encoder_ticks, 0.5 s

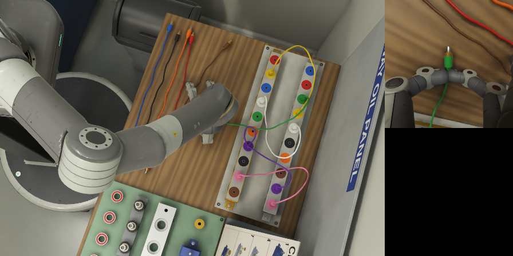R joints 44 69 51 106 131 -56 134, 542 -9 -3, -11 10 -99, -21 97 12, 0, tips 0 -12 157, 30 109 169, 0 7 161, -30 108 169. Torso joints 871. Base. Camera 543 -364 1408, -2 23 -97, 99 10 0
2553,2829,2624,3258,3537,1407,3568,0,0,-12,157,30,109,169,0,7,161,-30,108,169,871,0,0,2048

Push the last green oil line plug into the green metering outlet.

2571,2788,2654,3277,3582,1380,3562,0,0,-9,156,30,98,175,0,-2,156,-30,99,175,871,0,0,2048
